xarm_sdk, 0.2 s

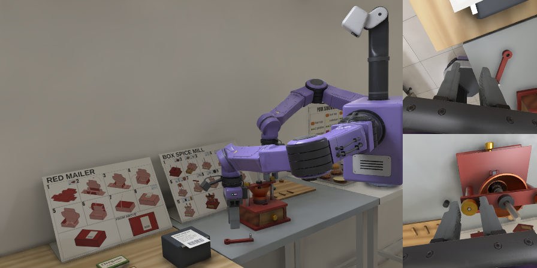R 436 20 168, 0 0 -100, 44 90 0, 33. L 414 378 113, 0 0 -100, 60 -80 0, 34. Base. Camera -137 1360 568, 55 -82 -15, -84 -54 -7
right.set_servo_cartesian([436.0, 20.5, 167.5, -180.0, -0.1, 153.9])
right.set_gripper_position(300)
left.set_servo_cartesian([414.3, 378.0, 112.6, 179.9, -0.2, 36.6])
left.set_gripper_position(305)
base.move(0.0, 0.0, 0.0)

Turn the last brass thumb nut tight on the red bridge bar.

right.set_servo_cartesian([435.7, 19.4, 168.4, -180.0, -0.1, 154.1])
right.set_gripper_position(1)
